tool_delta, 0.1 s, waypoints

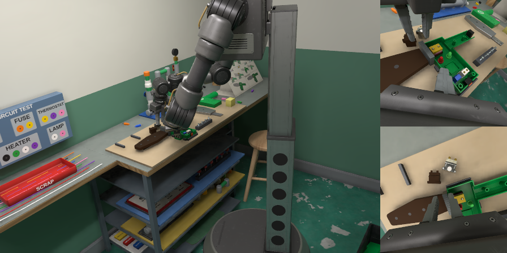R -217 706 1654, -14 98 14, 70 0 71, 25. L -133 734 1585, -8 62 78, 99 0 10, 0. Base. Camera 797, -3 41 91, 100 8 0

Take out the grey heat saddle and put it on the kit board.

R470507522502500489500 L490500504500498500500 B500500500
